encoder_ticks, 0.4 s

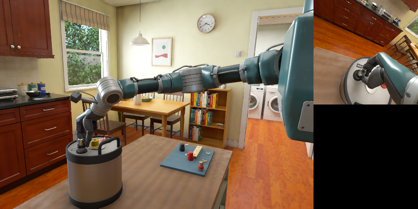R joints 78 13 -88 71 44 -69 83, 686 49 1038, 3 14 -99, 97 -24 0, 4, tips 12 30 123, 22 54 125, 5 43 119, -10 43 56, -22 42 51. Torso joints 827. Base. Camera 147 521 1310, 46 -87 -19, -88 -47 2
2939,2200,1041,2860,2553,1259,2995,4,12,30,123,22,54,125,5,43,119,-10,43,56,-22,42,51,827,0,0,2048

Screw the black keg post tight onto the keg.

2937,2169,1048,2835,2531,1200,3077,0,18,57,113,20,39,119,5,40,118,-11,43,56,-21,42,51,827,0,0,2048
